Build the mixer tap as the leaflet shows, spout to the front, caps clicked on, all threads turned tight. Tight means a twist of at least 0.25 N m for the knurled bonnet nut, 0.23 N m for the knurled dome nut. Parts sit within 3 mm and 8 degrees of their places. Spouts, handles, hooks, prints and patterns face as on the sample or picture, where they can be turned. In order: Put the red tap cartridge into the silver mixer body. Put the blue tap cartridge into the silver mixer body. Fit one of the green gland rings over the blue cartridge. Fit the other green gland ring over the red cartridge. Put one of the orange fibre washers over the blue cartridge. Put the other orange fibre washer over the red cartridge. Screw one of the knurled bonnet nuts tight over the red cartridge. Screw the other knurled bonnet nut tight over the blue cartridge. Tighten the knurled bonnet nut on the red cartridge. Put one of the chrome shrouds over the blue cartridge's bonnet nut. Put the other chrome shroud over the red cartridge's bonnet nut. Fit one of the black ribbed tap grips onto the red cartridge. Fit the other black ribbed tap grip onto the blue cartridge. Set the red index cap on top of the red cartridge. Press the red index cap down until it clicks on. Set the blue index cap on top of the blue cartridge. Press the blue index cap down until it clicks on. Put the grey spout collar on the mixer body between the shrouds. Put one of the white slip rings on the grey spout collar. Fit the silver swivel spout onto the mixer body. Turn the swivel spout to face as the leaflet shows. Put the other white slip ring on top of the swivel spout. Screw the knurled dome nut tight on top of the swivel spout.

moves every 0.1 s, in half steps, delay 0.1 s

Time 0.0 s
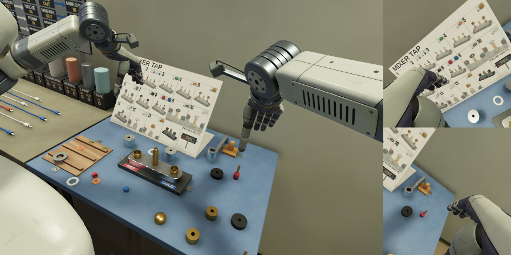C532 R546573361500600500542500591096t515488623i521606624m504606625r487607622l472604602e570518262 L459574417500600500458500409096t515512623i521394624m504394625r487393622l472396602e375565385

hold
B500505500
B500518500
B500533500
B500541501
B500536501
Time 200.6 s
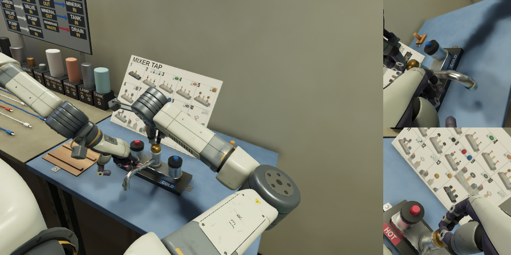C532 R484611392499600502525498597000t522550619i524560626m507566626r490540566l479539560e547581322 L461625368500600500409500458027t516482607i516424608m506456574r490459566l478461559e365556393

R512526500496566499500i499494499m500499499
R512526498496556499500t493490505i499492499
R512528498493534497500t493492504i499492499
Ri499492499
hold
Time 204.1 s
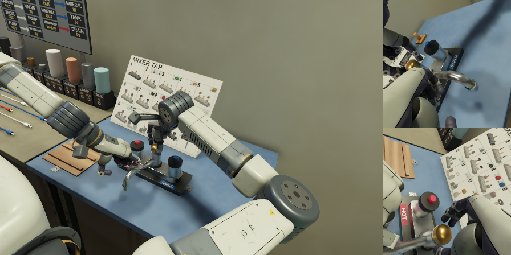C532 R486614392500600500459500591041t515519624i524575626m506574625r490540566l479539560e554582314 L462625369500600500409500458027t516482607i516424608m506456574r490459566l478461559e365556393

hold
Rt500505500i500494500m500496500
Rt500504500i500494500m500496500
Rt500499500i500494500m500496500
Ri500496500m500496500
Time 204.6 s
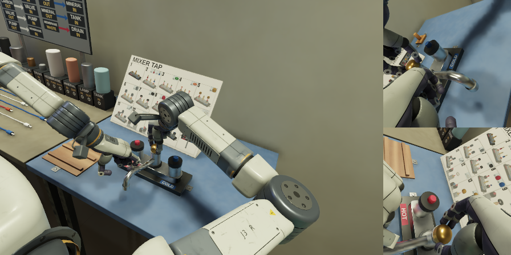C532 R486614392500600500459500591029t515523624i524567626m506568625r490540566l479539560e554582314 L462625369500600500409500458027t516482607i516424608m506456574r490459566l478461559e365556393

Ri499499499m500496500
Rt500501500i499497499m501500500
Rt501517496i498490497m500494497r500500498l500500499
Rt503532489i498482494m499486494r500500497l500500497
Rt504539484i497477492m499482492l501500497
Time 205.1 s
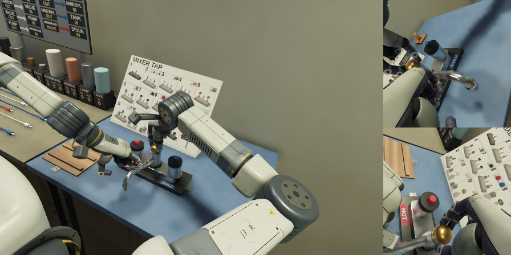C532 R486614392500600500459500591026t515525624i524565625m506566624r490540565l479539559e554582314 L462625369500600500409500458027t516482607i516424608m506456574r490459566l478461559e365556393

R500498500r500500497
Rt504541481i496476490m499481491r500500497l501501497
R500500500t504542480
Ri495476490r500500497
Rm501481491r500500497l500500498
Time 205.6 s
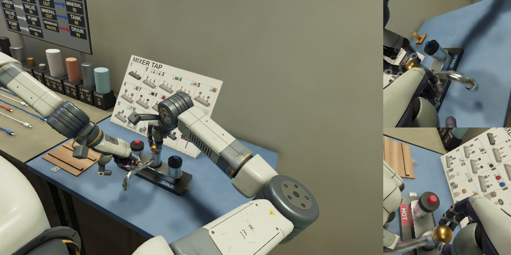C532 R485614392500600500459500591023t515526624i525564625m504565624r490540561l479540554e554582314 L462625369500600500409500458027t516482607i516424608m506456574r490459566l478461559e365556393

R502500502500510500500
R502500502500532500500r500501497l500500498
R502500500500552500500
R502500500500562500500
R504500501500564500500t510541480r499501499l500501499e480490526
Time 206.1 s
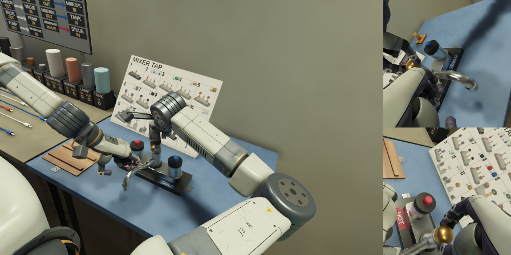C532 R485614392499600500485500599023t508527623i523563625m507566625r491541557l479540552e553582316 L461625369500600500409500458027t516482607i516424608m506456574r490459566l478461559e365556393

R506500501500564498500
R508500501500566498500t516541481m498478490r499501499
R508500501498566498500t518541481i497479491r500502499l500501499
R510500498498568498500
R510498496498568498500t522542480m496477489e460492539
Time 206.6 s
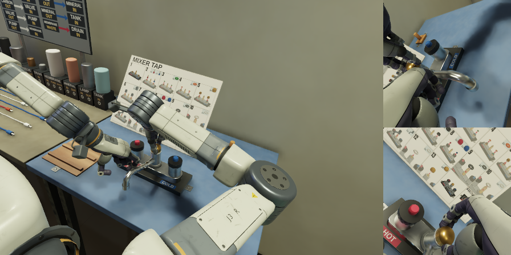C532 R484614393499600500535500594022t503527622i524561625m510567625r490543556l478542551e546581324 L461625369500600500409500458027t516482607i516424608m506456574r490459566l478461559e365556393

R510498496498558498500e467490532
R509498494498536498500t525542480m495476489e479492520
R509498494t527542479
hold
hold
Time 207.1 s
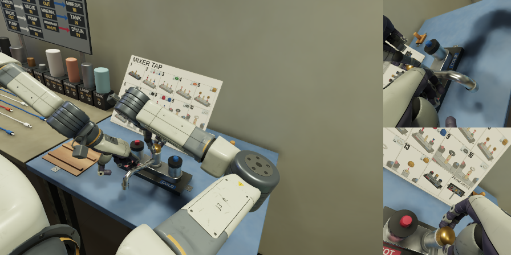C532 R485614393499600501556499583021t502528622i524560625m504567625r490543556l478542551e541580328 L461625369500600500409500458027t516482607i516424608m506456574r490459566l478461559e365556393

R509496494498492498500t521536485i497484493m501482492 L490486504t499504502i499496502
R509496494498482498500t509514498i498493498m501493498 L476474512t500508511i499488515
R509496494500484498500t499499500i499501500m500501500 L458460528t499513516i499486517
Rt498497500i499502500m500503500 L443452545t501512514e410474461
Rt498495499i499504500m500505500 L429446561t502507507
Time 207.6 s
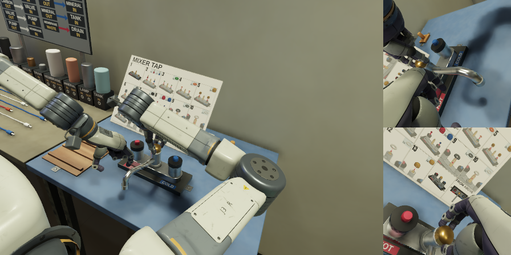C532 R485614393500600501547499589026t503525623i525563625m504569625r490543556l478542551e544580326 L454618374500600500409500458047t516494622i515409625m506456574r490459566l478461559e354552388

R508494497t505490500i499511500m501510500r500499502l500499501 L421444569t501501502
R506482497498502500500t509493501i498512500m502508500r500498506l501498505 L417444571t499501501
R504466497t510497502i498510500m502502500r500498504l500498504 L415444572
R517452493500496500500i499503500r500497504l501499506 L415446572
R538444483500490500500t504494501i500506500m500504500r500498504 L415446574
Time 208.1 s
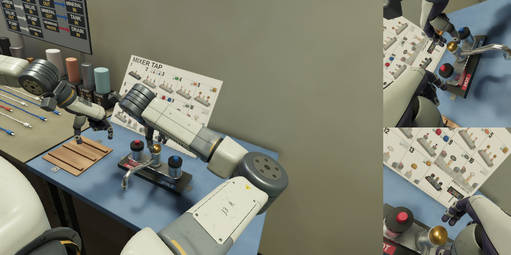C532 R487608392500600501547499588043t512518624i523577625m506576625r490541561l478539555e544577326 L434605391501600500409501458050t515498625i515409625m506456574r490459566l478461559e329554373

R569448468500482500500t502485500i501514500m500515500l501500504 L419450571e447518452
R592458456500476500500m500514500l500500502 L428454563e461514462
R603468450500474500500t501491500i500508500r500501502 L442468549e477506474
R607472449498472500500l500500501 L458480536e487506484
R605478449498474500500 L477492520e495502493
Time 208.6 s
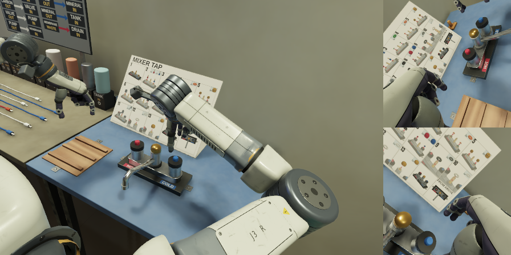C532 R507598382500600501530499595072t515503624i524590625m506590625r490540565l478539559e561574306 L418596404501600500409500458050t515498625i515409625m506456574r490459566l478461559e320558364

R605480449500474500500 Le498504498
R599484452500474500500r500500501
R592486456500476500500
R571494467500482500500
R551500477500490500500
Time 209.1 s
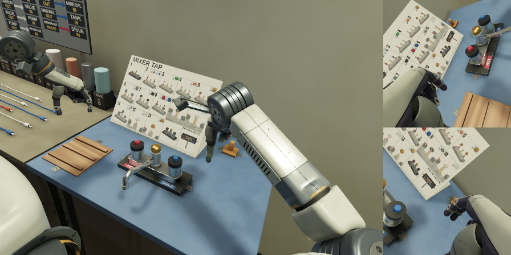C532 R530595371500600501510499599072t515503624i524590625m506590625r490540566l479539560e570574281 L417595405500600500409500458050t515498625i515409625m506456574r490459566l478461559e320558364

R527504489
hold
R500500500
hold
hold
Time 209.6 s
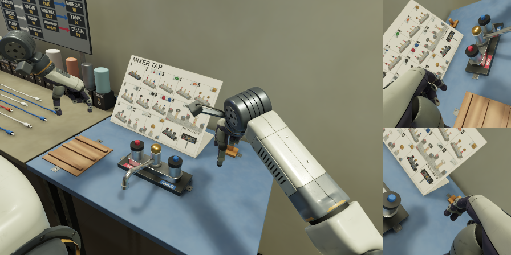C532 R533595370500600500509500600072t515503624i524590625m506590625r490540566l479539560e571575277 L417595405500600500409500458050t515498625i515409625m506456574r490459566l478461559e320558364

hold
hold
hold
hold
hold
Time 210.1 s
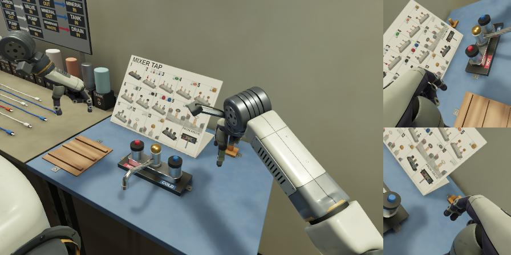C532 R533595370500600500509500600072t515503624i524590625m506590625r490540566l479539560e571575278 L417595405500600500409500458050t515498625i515409625m506456574r490459566l478461559e320558364

hold
hold
hold
hold
hold
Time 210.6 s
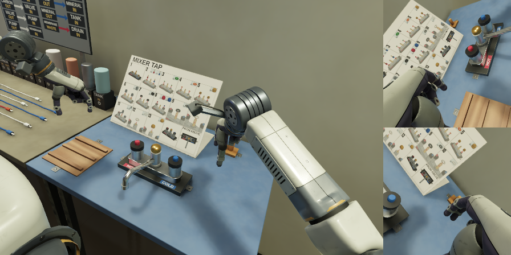C532 R533595370500600500509500600072t515503624i524590625m506590625r490540566l479539560e571575278 L417595405500600500409500458050t515498625i515409625m506456574r490459566l478461559e320558364

hold
hold
hold
hold
hold
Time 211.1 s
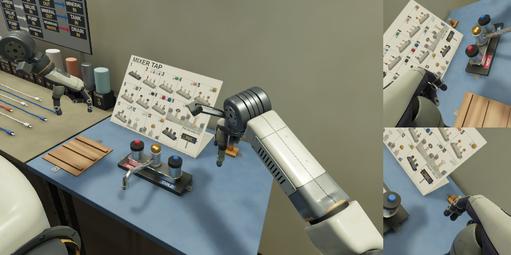C532 R533595370500600500509500600072t515503624i524590625m506590625r490540566l479539560e571575278 L417595405500600500409500458050t515498625i515409625m506456574r490459566l478461559e320558364

done
